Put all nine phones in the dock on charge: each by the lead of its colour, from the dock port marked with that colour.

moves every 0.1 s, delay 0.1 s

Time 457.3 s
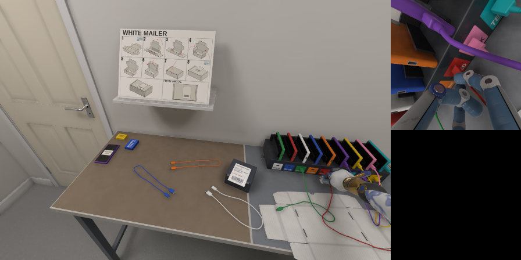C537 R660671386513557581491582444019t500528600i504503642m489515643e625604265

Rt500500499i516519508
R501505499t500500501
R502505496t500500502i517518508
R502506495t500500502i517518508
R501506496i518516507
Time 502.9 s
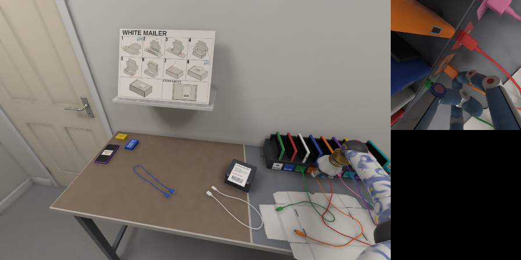C537 R647671386504593538492538408015t500528601i507507644m494506644e619612286

R500500500516502498500i496495497m504495497
R500500500517502498500
R500500500517502498500
R499500500517502498500
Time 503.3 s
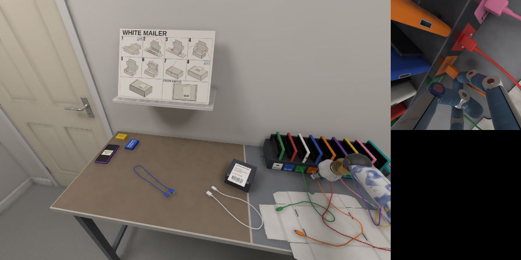C537 R647671386509580560490561421015t500527599i507507644m494507644e625614271

R499501501517502498500t500501501e508517472
R500501501517501498500t500501502
R500501501518501498500t500501502
R499502502517502498500
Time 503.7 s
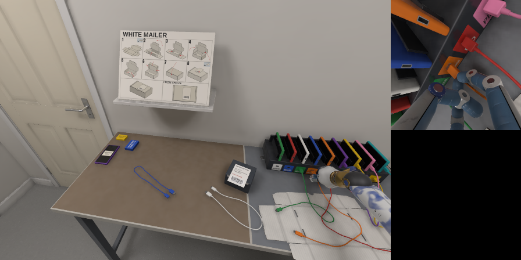C537 R647672386512565575491576436015t500528601i508506644m495507644e628622259

R499501504511501499500t500499498
R499500506i494497497
R500501507
hold
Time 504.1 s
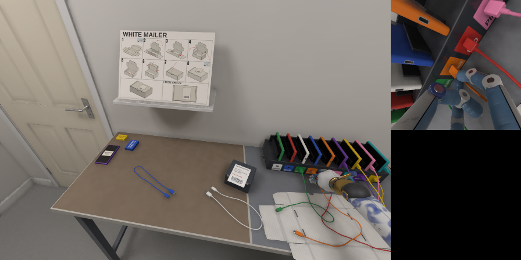C537 R647672386513558580491581443015t500527599i509505644m495507644e628625256

hold
hold
Rt500501501
R499500505t500501502
R498501505t500501502m502495498
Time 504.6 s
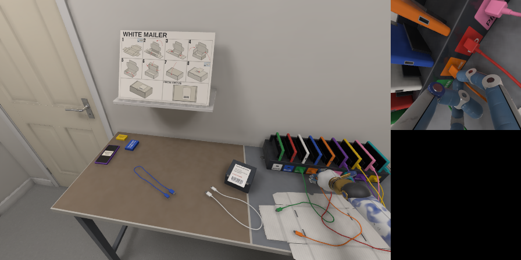C537 R647672387513558580491581443015t500528600i509505644m495507644e628625256

R498501508
R499501513t500499498
R500500515
R501501516
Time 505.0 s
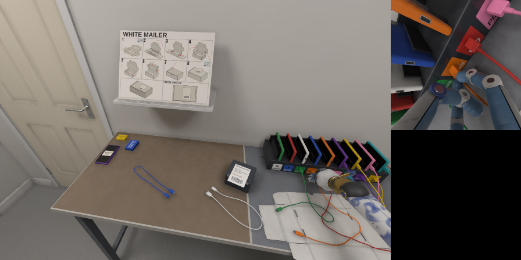C537 R647672388514558580490581443017t500527599i508507644m493509644e628625259

R501501516m502495499
R501501515
R500502512t500501501
R499503509
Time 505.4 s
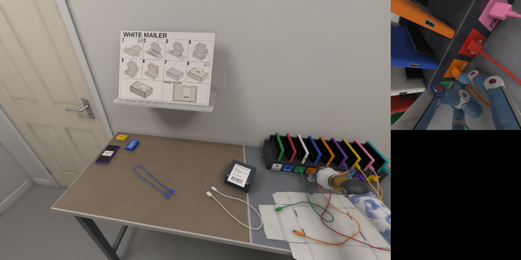C537 R647671389513559580490581442020t500527599i507510644m493512644e628624259

R498503505t500501502i497495499
R498503502
R498503501
Rt500499498
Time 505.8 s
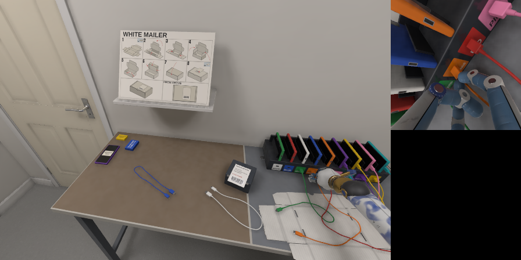C537 R647672387514558580491581443017t500528601i508507644m494508644e628624257

Ri495499499m501497500
Rm501498499
Ri496498498
Ri506503499m494503499
Rt500500501
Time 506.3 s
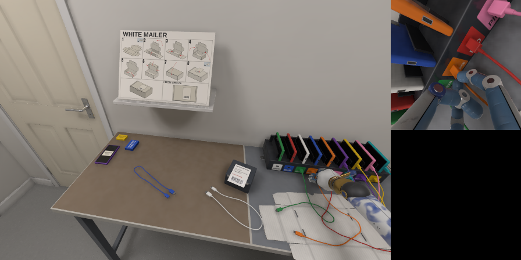C537 R647672387514558580491582443016t500527599i508506644m493508644e628624257

Ri506503499m495504499
Rt500501502i508504501m495504501
Rt500501502i509505503m498502501
Ri506503503m499500501
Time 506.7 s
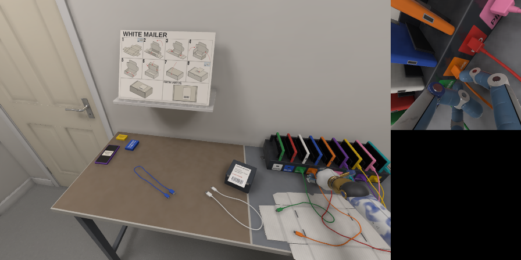C537 R646672387513558581491582443026t500528601i515510643m487512643e628624257

Rt500500498i498498502m500497502
Rt500499497i495496501m501496502
Rt500499498i495496501
Ri497498501m500498501
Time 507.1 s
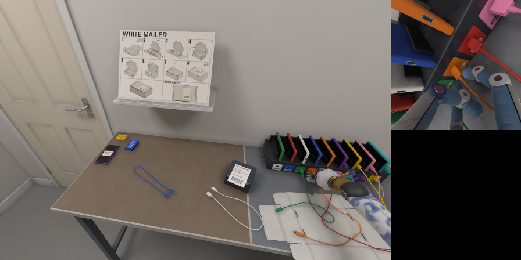C537 R646672387513558581491582443024t500528599i515509646m487509645e628624257

Rm500499501
Rt500500501
Ri498499500
R499498500t500501501i498498500
R499494499t500501502i497498500
R499489495t500501502
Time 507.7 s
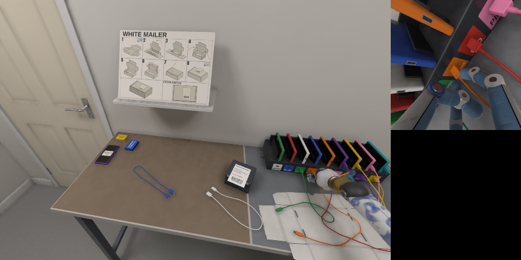C537 R646671387513558581491582443023t500528601i513508647m487508646e628624256

R498484491i497498499e501494489
R496482485500498500500t500500501i500500499
R494484479499494500500i502501500
R491489474497490499500e499494475
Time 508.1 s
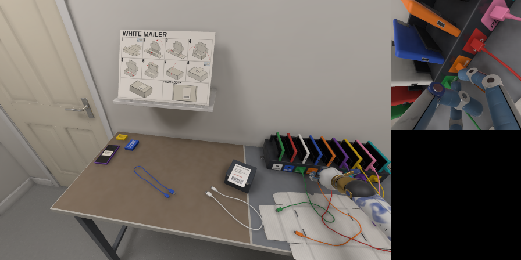C537 R644664381511558581493582442022t500528603i511507646m487508646e628620250

R488493471497486499500t500500499e499502473
R486496470496483499500t500500498e499511476
R486499470496482498500t500500499
R485502470496482498500
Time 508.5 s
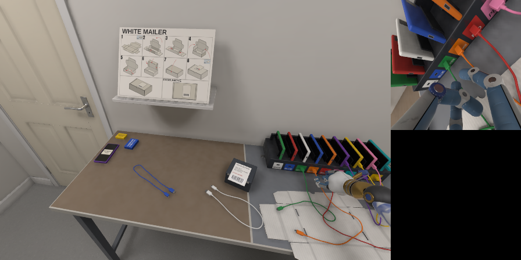C537 R639660370497562579506579439023t500528601i513507646m487508646e628621239

R485503470496481499500t500500501
R485503470496481499500t500500501
R485504470496481499500
R485503470496481498500
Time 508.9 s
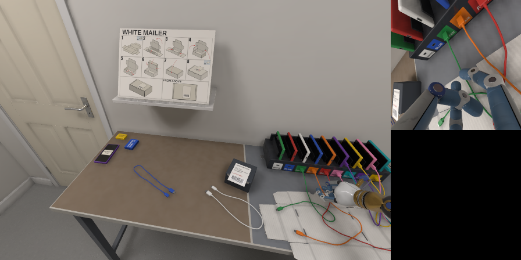C537 R633662357479566572525575439023t500529602i513507646m487508646e627626232

R485503470496481498500
R485504470496482499500
R485504470495482499500
R485504470495481498500
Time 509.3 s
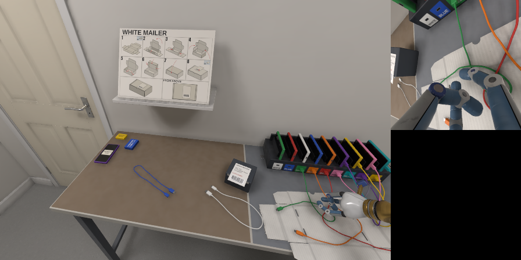C537 R625664342462571559545570444023t500529602i513507646m487508646e626627227

R485503470495481498500
R485503471496482499500e499503497
R485504471496482499500
R485506471496482498500
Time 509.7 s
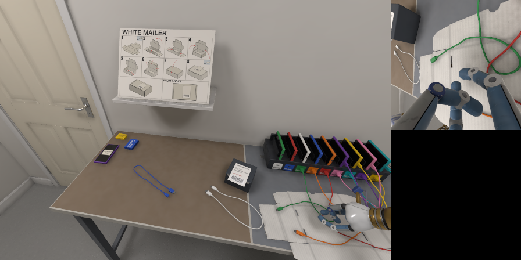C537 R619665330452575545558566453023t500529602i513507646m487508646e625628225

R485508472495482498500
R487509476496485499500
R491508483497488499500
R495505489498493500500
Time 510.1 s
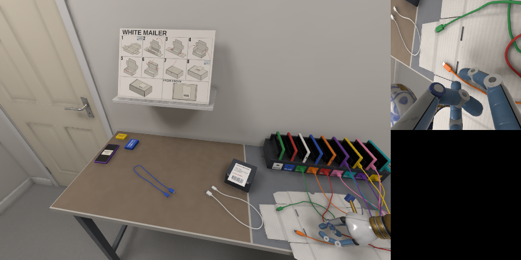C537 R613669318445578528570562466023t500529602i513507646m487508646e624628223

hold
R499500499499499500500
hold
hold
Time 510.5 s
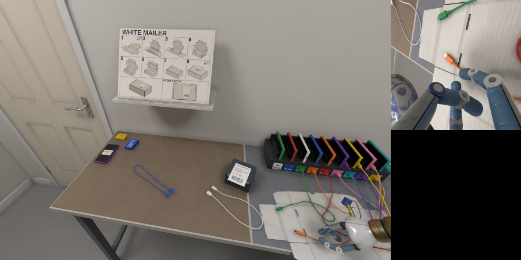C537 R612669317444579526571562467023t500529602i513507646m487508646e624627223

R494503502499501499500
R488506505499501497500
R483509507498501496500
R483511507498502496500t500500499
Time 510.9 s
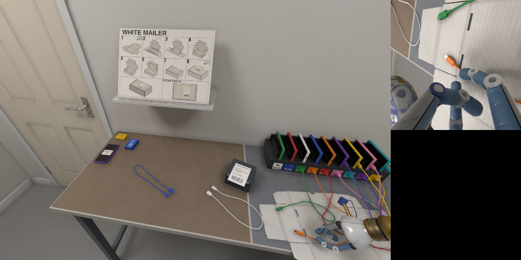C537 R609671318446581525573559465023t500528602i513507646m487508646e625627224

R488511505499501497500
R494510503t500500501e500507501
R497510502t500500501
R498509502
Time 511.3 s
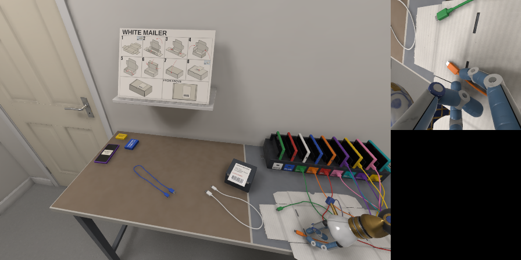C537 R605676320449583524574556464023t500529602i513507646m487508646e625628224

R498505501
hold
Ri501501501m499502502
Rt500500499i502502501m498503502
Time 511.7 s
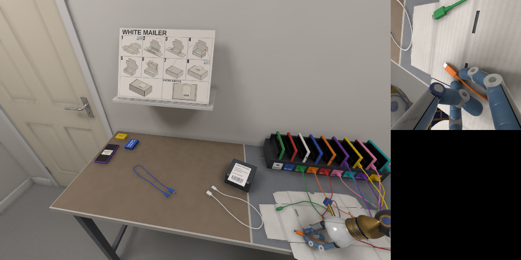C537 R604677320450583524574556464022t500529602i513507646m488506646e625629225

Ri502503501m497504503
R500504500i502504501m496506503
R500506500t500500501i503504502m495507503
Ri503505502m494509504
R499505501
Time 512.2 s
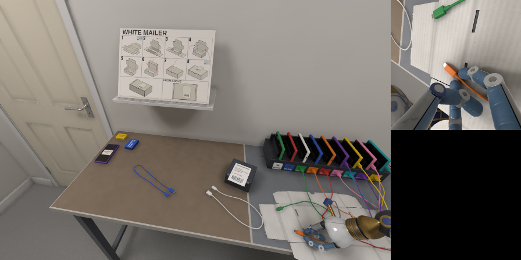C537 R605677320450583524574556464021t500528601i513506646m488505646e625629225

Rt500499498i500503502m498505502
Ri500505502m497507502
Ri500507502m495510502
R497501502i501509503m495513503
R495498502i502511503m495515504
R496500501t500501501i504511503m496513503
R498504500
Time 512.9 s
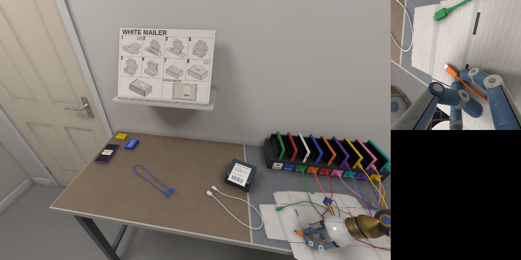C537 R604676321450583525575556464025t500527601i512511647m487511647e625628225

R499506500
Rt500499498m500495500
Rm500492500
Rm500489500
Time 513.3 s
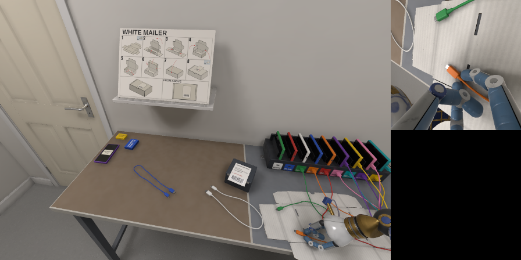C537 R604677321450583525575556464023t500527599i512510646m486506647e625628225

Ri503498500m503493500
R498504500499500500500i501498500m511496495
Rt500500501m513498494
Rm511499494
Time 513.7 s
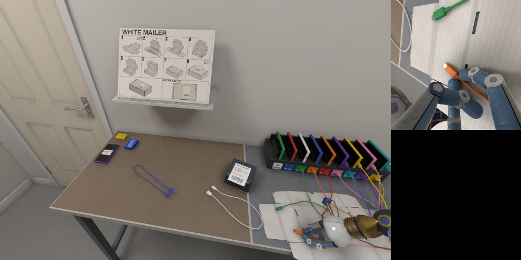C537 R604677321450583524575555464015t500527599i512507645m495500643e625628225

Rt500501502m506499497
Rt500501501m505499497
Rt500500498m502500499
Ri501501501
Ri501500501
hold
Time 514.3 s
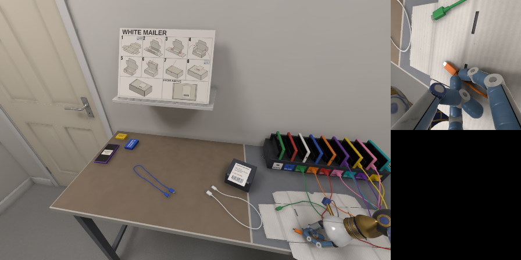C537 R604677321450583524575555463012t500528599i512507645m501499640e625628225

hold
Rt500500501i501499500
Ri502501500m492505505
Rt500500502i503502500m490506506
Ri505503500m490506505
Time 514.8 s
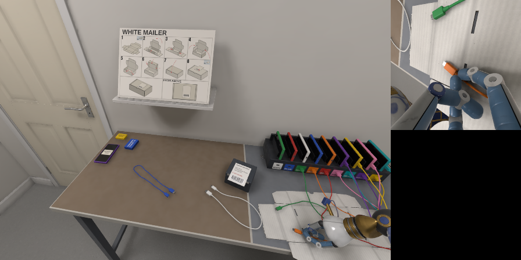C537 R603677321450583524575555463013t500528599i512506645m498501641e625628225

Ri505504501m489507506
Rt500500498i504504501m489507506
Ri503504503m491506504
Ri500503502m490506503
